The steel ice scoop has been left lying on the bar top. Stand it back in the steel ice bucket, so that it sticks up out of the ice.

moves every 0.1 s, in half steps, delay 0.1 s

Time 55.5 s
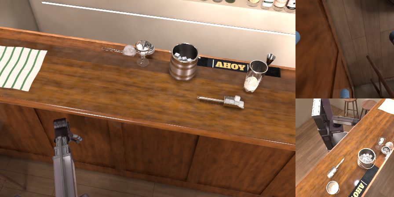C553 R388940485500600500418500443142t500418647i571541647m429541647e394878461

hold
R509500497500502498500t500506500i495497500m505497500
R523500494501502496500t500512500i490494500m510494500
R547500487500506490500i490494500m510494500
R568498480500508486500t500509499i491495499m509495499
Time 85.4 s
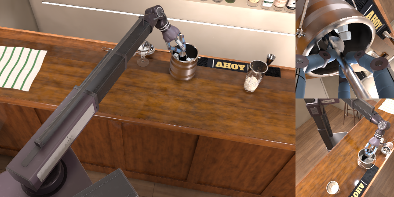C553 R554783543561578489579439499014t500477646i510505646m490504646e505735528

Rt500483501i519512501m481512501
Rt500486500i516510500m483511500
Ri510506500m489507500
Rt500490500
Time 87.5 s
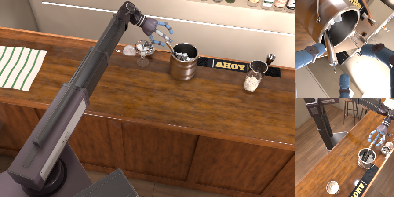C553 R535769545582555485556417504063t500457646i533519646m467519646e473735531

R438484506497500491500
R459490506499500494500
R481494503
R494498501
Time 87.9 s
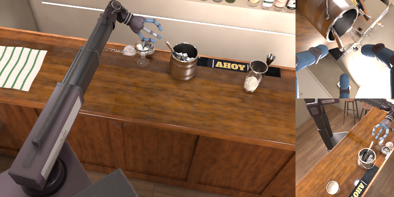C553 R521765546586548484549413506059t500462647i533519646m467519646e461735532

hold
hold
R500500500
hold
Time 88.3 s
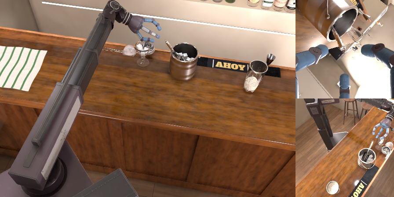C553 R519764546587547484549413505059t500462647i533519646m467519646e460735532

hold
hold
hold
hold
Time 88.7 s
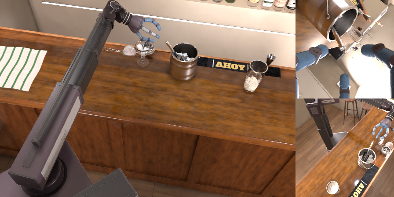C553 R519764546587547484549413505059t500462647i533519646m467519646e460735532

done
